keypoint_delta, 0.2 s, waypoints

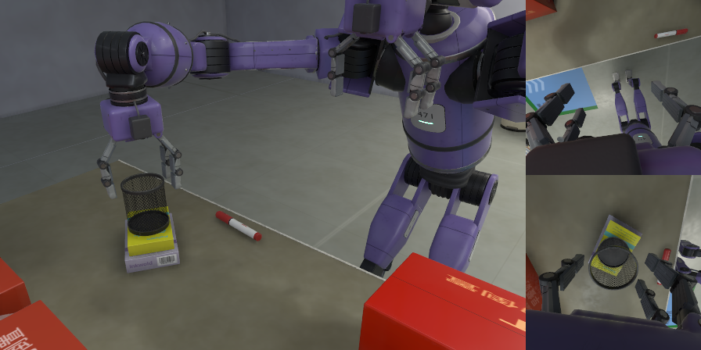R -238 383 741, 0 100 0, 86 0 51, 103. L 173 202 658, 0 100 0, -75 0 67, 128. Camera 530, -1 44 90, 100 1 0

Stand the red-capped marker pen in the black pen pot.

R514468509501500497499500502 L500500500
